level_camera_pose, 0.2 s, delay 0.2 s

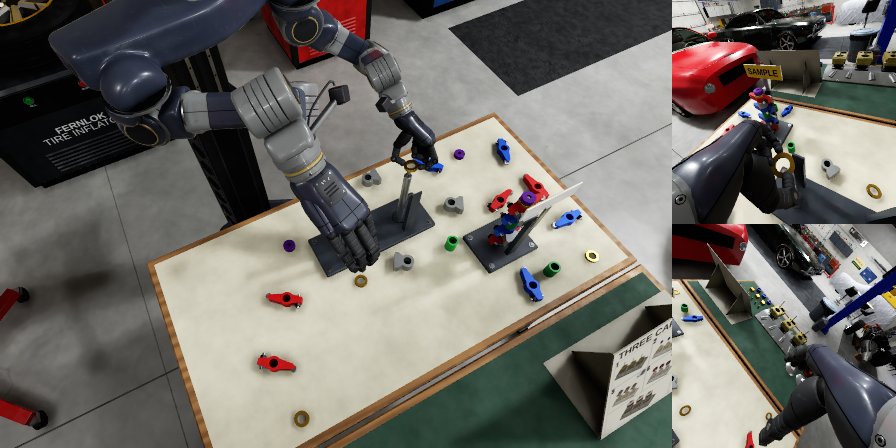R 1 577 315, 0 100 0, 73 0 -68, 96, tips 15 -12 123, 21 106 124, 4 106 125, -13 107 122, -28 104 102. L 169 835 632, -14 89 -43, -95 0 30, 18, tips 17 -23 107, 17 -69 108, 6 -44 68, -10 -41 60, -22 -40 55. Base. Camera 1094, -2 87 50, 100 2 0
R500644329500600500573500432096t500500500i500500500m500500500r500500500l500500500 L542709408486589457405500530018t500500500i500500500m500500500r500500500l500500500 B500500500

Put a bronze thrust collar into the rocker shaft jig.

L542717408486589457405500530015t500499499i500504499m500500499l501500499
